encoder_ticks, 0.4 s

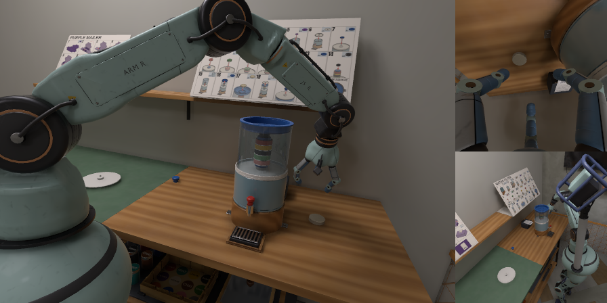R joints 50 50 70 32 49 -125, 497 -464 189, 39 7 -92, 51 81 28, 82, tips 0 -49 147, 42 25 147, -42 24 147. Torso joints 314. Base. Camera -274 -437 484, 90 32 -29, 35 -94 5
2616,2614,2849,2413,2603,631,82,0,-49,147,42,25,147,-42,24,147,314,0,0,2048

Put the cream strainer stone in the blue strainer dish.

2586,2774,2699,2464,2530,584,82,0,-49,147,42,25,147,-43,24,147,314,0,0,2048
